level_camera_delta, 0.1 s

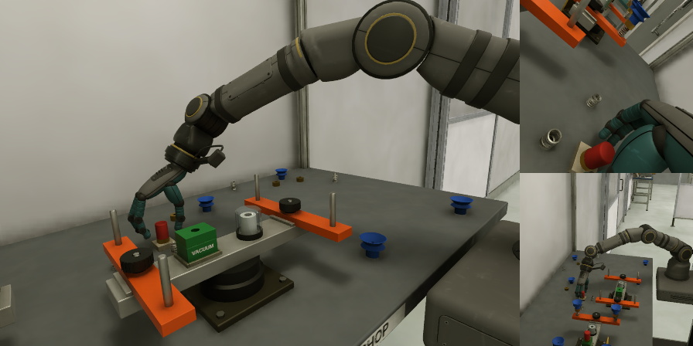R -187 211 494, 1 100 0, -92 1 -40, 41, tips 12 12 105, 17 65 105, 3 66 105. Base. Camera 247, -1 23 97, 100 6 0

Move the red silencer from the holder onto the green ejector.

R500506500500500500480t500511500i500488500m500488500
